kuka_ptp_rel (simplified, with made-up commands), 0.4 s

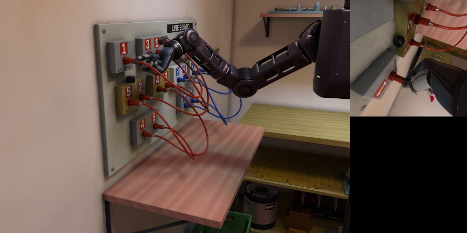R joints 50 12 -24 90 60 -68 165, 620 33 412, 58 78 24, 7 25 -97, 0, tips 12 34 105, 14 43 106, 6 38 53, -8 35 48, -18 35 43. Torso joints 877. Base. Camera 298 962 547, 21 -93 -30, -98 -22 0

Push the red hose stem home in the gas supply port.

PTP_REL {A1 -2.30, A2 0.67, A3 -0.29, A4 8.22, A5 -2.56, A6 -2.17, A7 5.59}
GRIP(0.6)
SET_base({forward 0.8, left -0.2, turn_left -0.05})
